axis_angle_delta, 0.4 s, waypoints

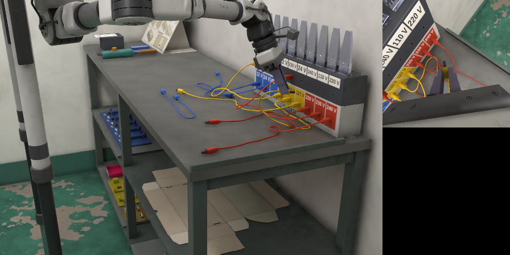R 767 -343 131, 30 -31 -90, -71 -70 0, 13. Base. Camera 22 -1338 489, 39 85 -36, 91 -42 -1

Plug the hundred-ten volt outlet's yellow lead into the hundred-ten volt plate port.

position: 5.7 -0.9 0.2; rotation: -0.01 0.00 1.00 33.2; gripper: 0.0
